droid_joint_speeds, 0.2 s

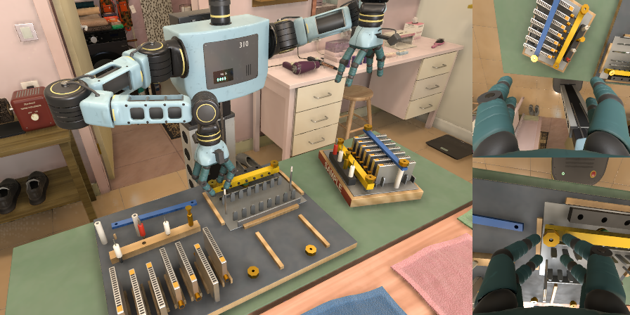R joints 82 69 -91 135 -102 84 155, 363 -216 73, 8 1 -100, -3 100 0, 31, tips 19 -23 131, 19 24 132, -19 22 131, -19 -22 131. L joints 115 60 -87 110 -69 109 -36, 407 246 292, 0 0 -100, 0 -100 0, 112, tips 19 66 131, 19 -66 131, -19 -66 131, -19 66 131. Torso joints 728. Base. Camera 964 -510 607, -71 43 -56, 53 85 -3

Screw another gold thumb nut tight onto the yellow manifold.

[-0.03, 0.00, 0.04, 0.00, 0.10, -0.09, -1.88, 0.72, 0.000, 0.000, 0.000, 0.000, 0.000, 0.000, 0.000, 0.000, 0.000, 0.000, 0.000, 0.000, 0.00, 0.00, 0.00, 0.00, 0.00, 0.00, 0.00, 0.00, 0.000, 0.000, 0.000, 0.000, 0.000, 0.000, 0.000, 0.000, 0.000, 0.000, 0.000, 0.000, 0.000, 0.000, 0.000, 0.00]
